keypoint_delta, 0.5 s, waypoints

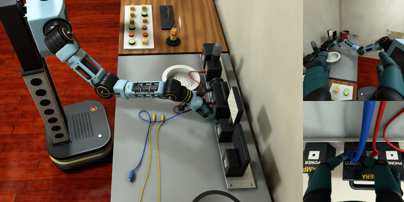R 264 1049 827, 83 56 -1, 0 2 100, 14, tips 19 -18 131, 19 12 129, -19 92 114, -19 -92 115. L -130 741 1397, 11 22 -97, -99 -11 -13, 112, tips 19 66 131, 19 -66 131, -19 -66 131, -19 66 131. Base. Camera 1981, 0 77 64, 100 0 0

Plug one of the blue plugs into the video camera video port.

R495502500501499512501498484t500528487i500460469m500500501r500501500 L504501499500500501499501501 B500500501
